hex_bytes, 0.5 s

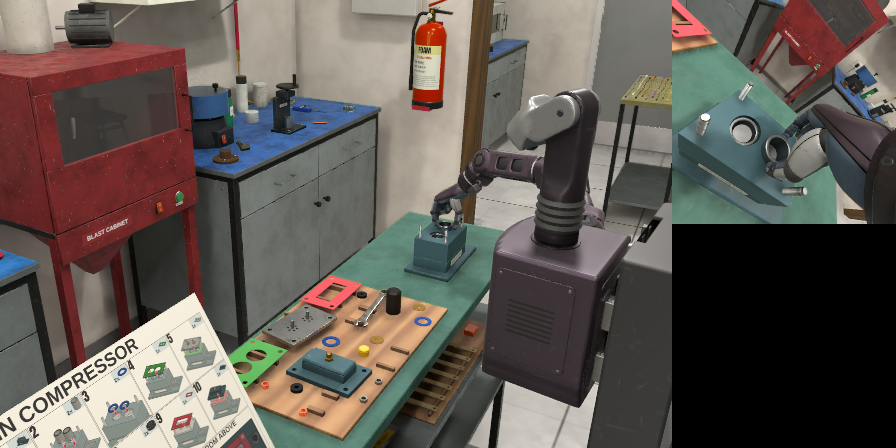R 284 673 1583, 0 100 0, -87 0 50, 22, tips 13 15 104, 13 62 105, 5 38 53, -9 36 47, -18 35 43. Base. Camera 775, 0 39 92, 100 0 0

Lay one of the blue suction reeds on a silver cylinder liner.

8077FB801800800800A4E7FF78C80580686E8058007F38348037EE82B7FC7E6819800800800
